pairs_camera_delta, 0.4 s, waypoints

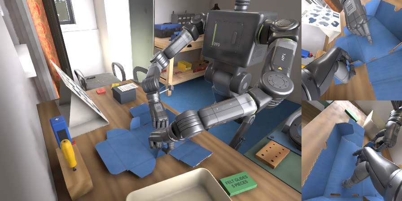R 52 139 824, 0 86 51, 38 47 -80, 71, tips 15 -12 122, 16 104 124, 6 44 74, -10 40 66, -21 39 60. L 42 200 670, -5 88 47, 71 36 -60, 0, tips 18 -38 106, 19 -53 109, 7 -44 64, -9 -41 57, -21 -41 52. Base. Camera 553, 0 -86 -51

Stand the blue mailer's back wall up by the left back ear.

R: position x=+0 y=+13 z=+14 rotation rx=+2.7 ry=-0.2 rz=+0.8 grip=-15 thumb thumb_x=-1 thumb_y=+4 thumb_z=+1 index index_x=+0 index_y=-12 index_z=+3 middle middle_x=+0 middle_y=+0 middle_z=-1 ring ring_x=+0 ring_y=+0 ring_z=+0 little little_x=+0 little_y=+0 little_z=+0 | L: position x=+20 y=-10 z=+10 rotation rx=-5.6 ry=-3.1 rz=+4.4 thumb thumb_x=+2 thumb_y=-15 thumb_z=-10 index index_x=+4 index_y=+16 index_z=-13 middle middle_x=+0 middle_y=-1 middle_z=-1 ring ring_x=-1 ring_y=-3 ring_z=-2 little little_x=+0 little_y=-1 little_z=-1 | base forward=+0 left=+0 turn_left=+0.0
